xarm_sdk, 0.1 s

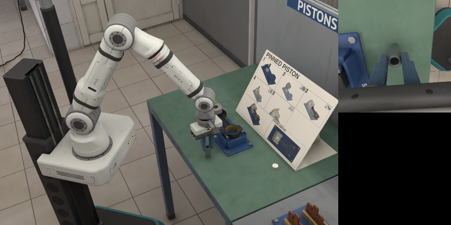R 516 95 58, 0 0 -100, -73 -68 0, 21. Camera 867 -1011 1136, -32 72 -61, 94 33 -10
arm.set_servo_cartesian([515.6, 95.2, 57.9, 179.9, 0.0, -46.9])
arm.set_gripper_position(162)

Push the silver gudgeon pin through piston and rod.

arm.set_servo_cartesian([514.9, 97.3, 90.7, 180.0, -0.1, -46.9])
arm.set_gripper_position(67)
